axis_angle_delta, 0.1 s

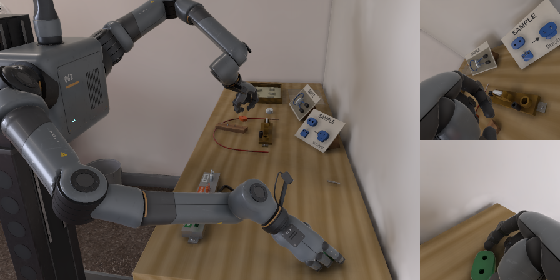R 781 -175 11, 49 49 -72, 64 -76 -8, 34, tips 18 12 124, 27 81 125, 6 43 75, -13 40 67. L 519 360 152, -10 23 -97, -54 -83 -15, 3, tips 17 -32 108, 25 -60 109, 6 -44 74, -13 -40 67. Base. Camera 683 -889 592, -21 89 -40, 98 22 -2

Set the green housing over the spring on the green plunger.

right position: 0.0 0.0 -0.2; rotation: -0.84 0.25 -0.47 0.2; gripper: 2.9; thumb: -0.1 0.5 0.0; index: 0.0 -0.5 0.0; middle: 0.0 0.0 0.0; ring: 0.0 0.0 0.0
left position: 0.0 0.0 0.0; gripper: 0.3; thumb: 0.0 -0.1 0.0; index: 0.0 0.0 0.0; middle: 0.0 0.0 0.0; ring: 0.0 0.0 0.0
base: 0.0 0.0 0.0
